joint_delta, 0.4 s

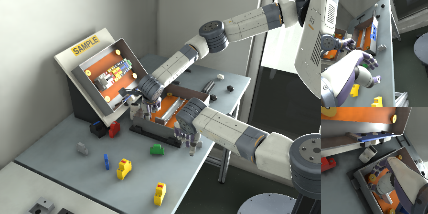R joints 68 9 -92 47 54 -92 133, 643 -156 43, 0 11 -99, 1 -99 -11, 27, tips 15 26 124, 24 68 125, 6 68 125, -10 40 66, -21 39 60. L joints 70 45 -86 97 98 -56 -48, 500 120 137, 1 7 -100, 2 100 7, 26, tips 16 -26 124, 24 -68 125, 6 -68 125, -10 -40 66, -21 -39 59. Torso joints 782. Base. Camera 624 859 837, -3 -81 -59, -100 3 0

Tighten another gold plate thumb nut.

R500498500496500501498497t500502500i500498500m500499500r500500500l499500499 L500500500500500500500499t500500500i501500500m500500500r500500500l500500499 B500500500
